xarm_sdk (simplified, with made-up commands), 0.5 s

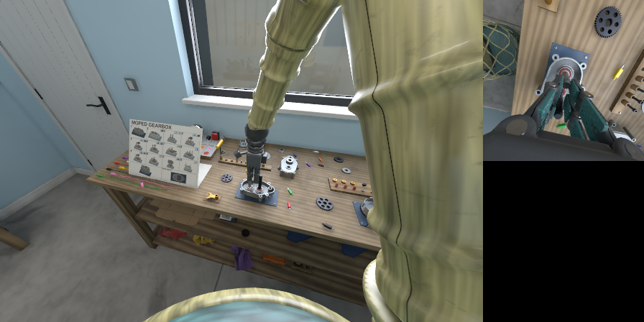R 651 -131 115, 1 0 -100, 93 -37 0, 14. Base. Camera 136 -11 618, 78 -10 -62, -13 -99 0
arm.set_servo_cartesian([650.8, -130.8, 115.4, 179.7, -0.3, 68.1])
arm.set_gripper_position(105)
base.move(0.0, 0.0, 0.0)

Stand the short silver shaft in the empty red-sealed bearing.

arm.set_servo_cartesian([651.2, -130.3, 112.4, 179.7, -0.4, 68.1])
arm.set_gripper_position(304)
base.move(0.2, 0.0, 0.0)
